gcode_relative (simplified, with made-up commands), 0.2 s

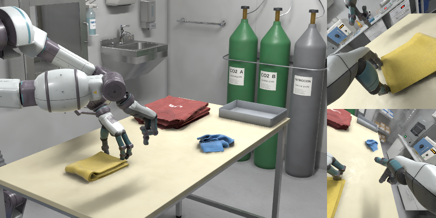R 883 122 155, 0 -1 -100, 47 89 0, 0, tips 81 107 104, 24 72 157, 8 54 93. L 675 198 26, 6 0 -100, -100 2 -6, 75, tips 21 -10 153, 30 -105 154, 6 -106 154. Base. Camera 1885 -1125 764, -56 77 -29, 81 59 0

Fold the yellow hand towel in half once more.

T2 G91 G1 X0.2 Y-0.1 Z-0.4 A-0.1 B0.2 C0.0 S75.2
T2 M100 (index) 0.0 0.3 1.0
